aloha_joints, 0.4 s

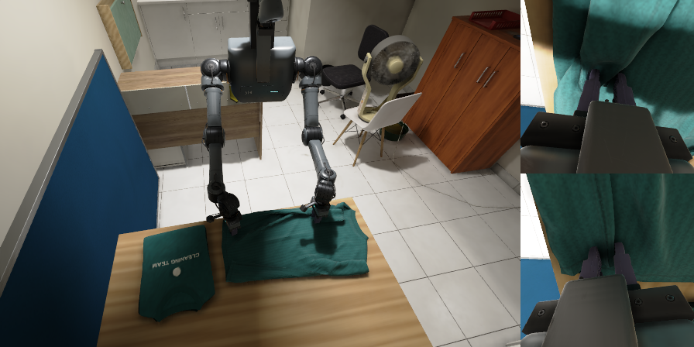R joints 54 0 -5 32 -38 -84 -71, 671 -186 799, 0 0 -100, 93 36 0, 22. L joints 41 -1 2 54 -24 -95 120, 640 212 800, 0 0 -100, 99 11 0, 23. Torso joints 404. Base. Camera 1256 -118 1838, -66 6 -75, 9 100 1
[0.708, -0.020, 0.028, 0.947, -0.417, -1.665, 2.088, 0.24, 0.935, 0.004, -0.080, 0.554, -0.659, -1.463, -1.238, 0.23, 0.404, 0.000, 0.000, 0.000]

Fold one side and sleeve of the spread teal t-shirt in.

[0.689, -0.024, 0.033, 0.979, -0.421, -1.675, 2.090, 0.18, 0.918, 0.005, -0.068, 0.586, -0.681, -1.481, -1.222, 0.17, 0.403, 0.000, 0.000, 0.000]
